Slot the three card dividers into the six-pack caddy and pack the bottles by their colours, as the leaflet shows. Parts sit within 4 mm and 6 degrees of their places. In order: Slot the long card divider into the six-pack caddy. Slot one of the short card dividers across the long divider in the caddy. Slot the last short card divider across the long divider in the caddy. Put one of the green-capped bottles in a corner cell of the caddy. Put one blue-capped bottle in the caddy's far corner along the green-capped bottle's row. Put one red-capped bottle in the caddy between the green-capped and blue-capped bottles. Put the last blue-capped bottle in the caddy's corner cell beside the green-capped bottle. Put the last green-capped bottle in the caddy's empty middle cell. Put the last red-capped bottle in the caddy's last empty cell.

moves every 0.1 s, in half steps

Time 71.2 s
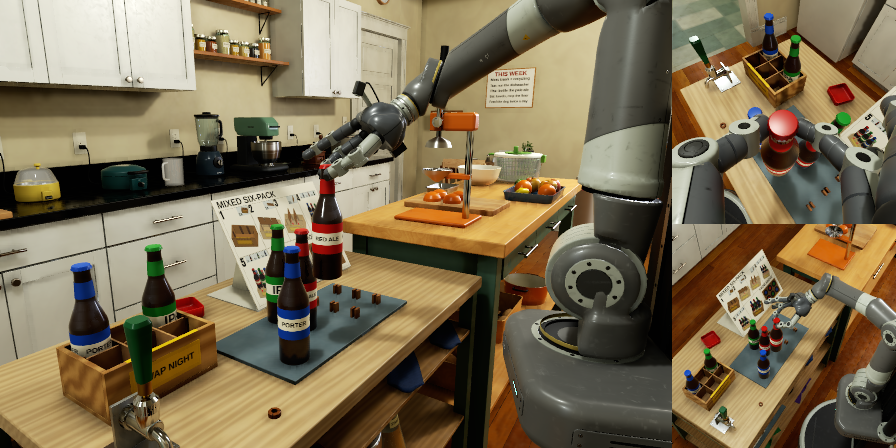C513 R496522481423559478472500596019t500476675i530601674m500519677r470601673e598456414

R478400493499496502500
R463408486499494502500i500496501r500496502
R445420483
R426440478502494501500
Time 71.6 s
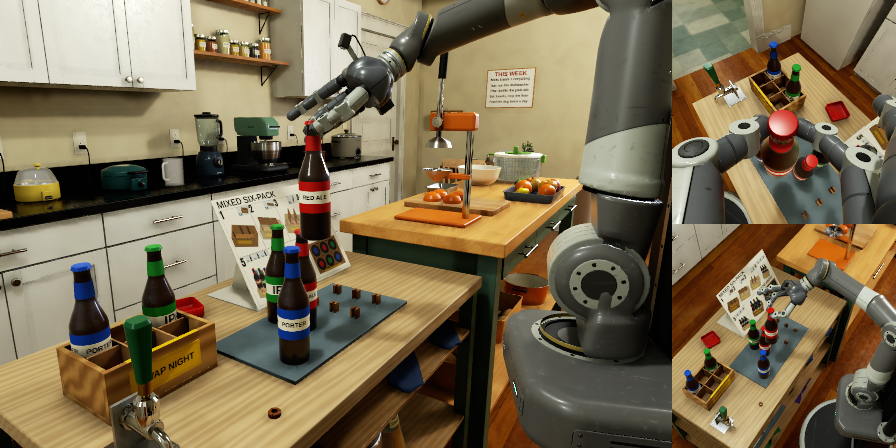C513 R488502478423559475469500595019t500476675i530595676m500519677r470595676e597456414

R415456475500492503500
R406472471499494502500
R402486470499494502500
R400492469500494503500
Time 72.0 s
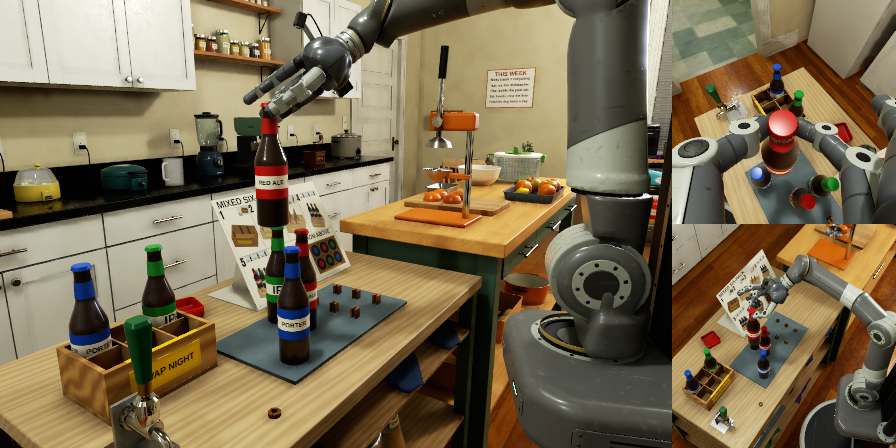C513 R467495472425560471464501593019t500476675i530594676m500519677r470595676e585456419

R400496469500494503500
R400496469500494503500
R399498470500496503500
R398498469500496503500
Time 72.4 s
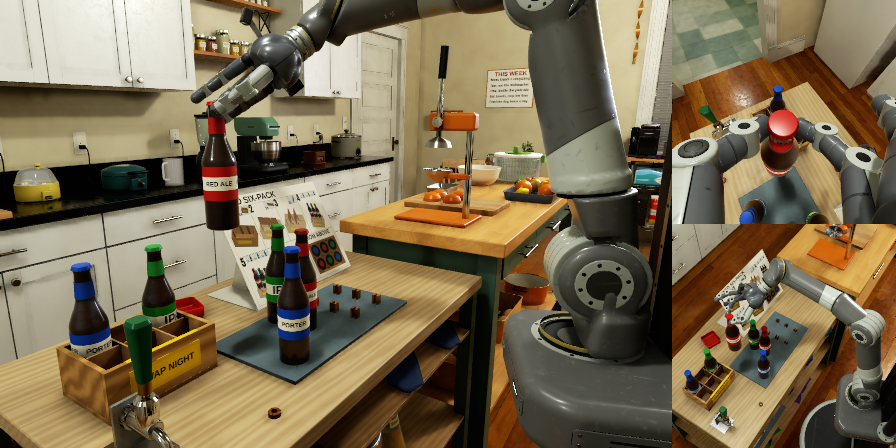C513 R444495465427560467459500591019t500476675i530594676m500519677r470595676e569459422

R400498469500494503500
R400502469500494503500
R402508473500496503500
R408520475500496503500
